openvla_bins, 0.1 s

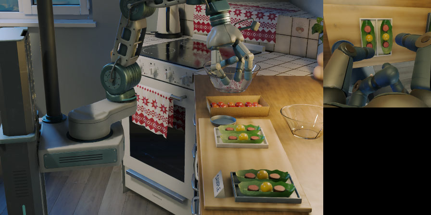R 210 -89 1364, 22 97 9, -74 23 -63, 29, tips 0 -20 157, 58 0 157, 0 28 158, 23 0 98. Base. Camera 566, 0 -94 -33

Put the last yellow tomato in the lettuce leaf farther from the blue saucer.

128 128 128 128 128 128 45 128 128 128 128 128 128 128 128 128 128 128 128 128 128 128
